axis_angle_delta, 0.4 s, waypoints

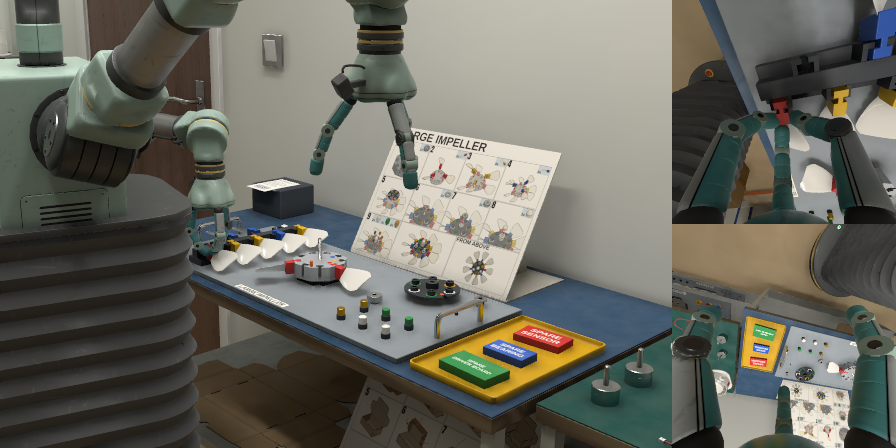R 389 -347 342, 0 0 -100, 0 100 0, 142, tips 0 -82 147, 71 41 147, -71 41 147. L 371 293 51, -1 -3 -100, 84 54 -2, 7, tips 0 15 147, 10 -8 145, -5 -5 142. Base. Camera -177 -1342 584, 43 86 -27, 89 -45 0

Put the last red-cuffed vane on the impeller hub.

right position: 0.0 0.0 0.0; rotation: 0.73 -0.69 -0.03 0.1
left position: 0.5 -0.3 2.9; rotation: -0.15 -0.01 0.99 2.3; gripper: 0.0; thumb: 0.0 -1.3 -0.7; index: -0.8 1.2 -0.7; middle: -0.3 0.3 0.1
base: 0.0 0.0 0.0
